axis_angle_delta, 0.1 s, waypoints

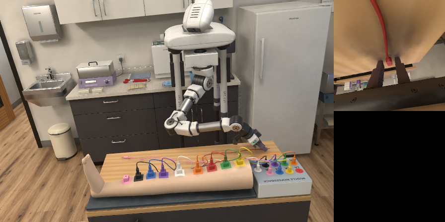R 624 271 876, -4 67 -74, -100 -5 0, 25. Base. Camera 1872 -174 1712, -91 -4 -42, 0 100 -9

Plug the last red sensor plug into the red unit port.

position: 0.0 0.0 0.1; rotation: -0.37 -0.60 0.71 0.6; gripper: 0.0
base: 0.0 0.0 0.0
